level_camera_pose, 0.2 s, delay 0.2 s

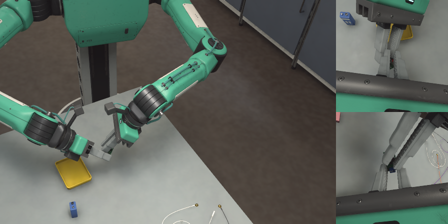R -109 942 719, 79 61 8, 50 -57 -65, 19. L -106 912 734, -58 80 -14, -19 3 98, 9. Camera 1030, 6 71 70, 100 -9 0
R473735430579561508550443435019 L474728434442580486481503598009

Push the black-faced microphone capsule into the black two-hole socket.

R472735430579561507550443435000 L473728433443581486480503598006
